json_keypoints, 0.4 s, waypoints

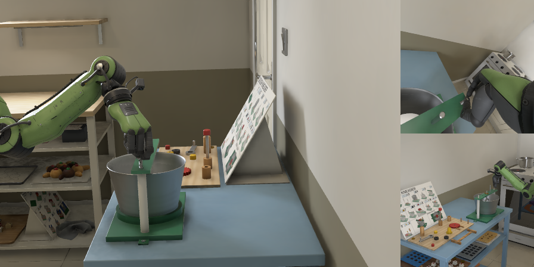R 571 -465 191, 0 0 -100, 47 -88 1, 3, tips 18 33 106, 19 59 108, 7 45 64, -10 42 58. Base. Camera 598 -1771 571, 8 97 -24, 99 -10 -3
{"arm": {"points": [570.9, -464.7, 311.0, 565.8, -455.0, 191.0, 576.7, -475.7, 191.1], "thumb": [17.7, 33.2, 106.4], "index": [18.8, 58.7, 107.6], "middle": [6.5, 44.5, 64.0], "ring": [-10.0, 42.2, 57.8]}, "base": [0.0, 0.0, 0.000]}

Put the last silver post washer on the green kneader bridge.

{"arm": {"points": [571.5, -464.1, 308.0, 567.3, -455.3, 187.9, 576.8, -473.3, 188.0], "thumb": [18.5, 36.8, 104.4], "index": [19.4, 54.5, 105.5], "ring": [-10.0, 41.4, 58.5]}}
